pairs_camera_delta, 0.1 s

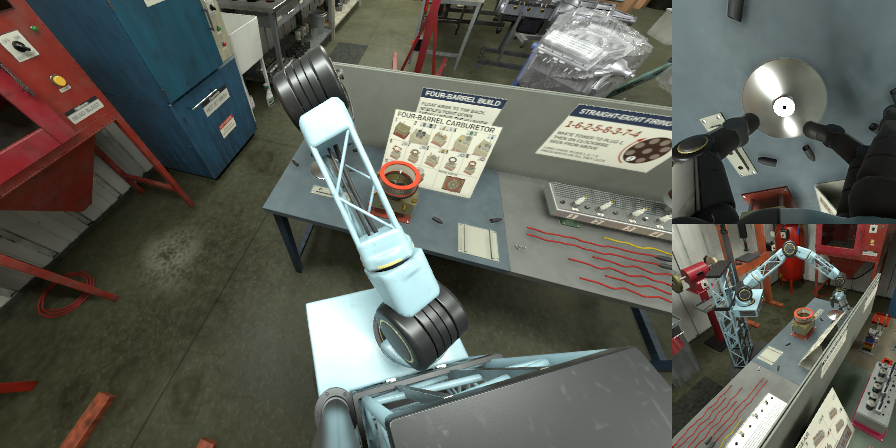R -48 -322 1069, 0 56 83, 60 -66 45, 56, tips 0 -45 172, 30 125 157, 0 34 161, -30 125 157. Base. Camera 1615, 0 -55 -83

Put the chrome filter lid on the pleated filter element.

position x=-1 y=+2 z=+5 rotation rx=+0.2 ry=-0.1 rz=+0.0 grip=-9 thumb thumb_x=+0 thumb_y=+9 thumb_z=-10 index index_x=+0 index_y=-1 index_z=+1 middle middle_x=+0 middle_y=-2 middle_z=-1 ring ring_x=+0 ring_y=+0 ring_z=+0 | base forward=+0 left=+0 turn_left=+0.0
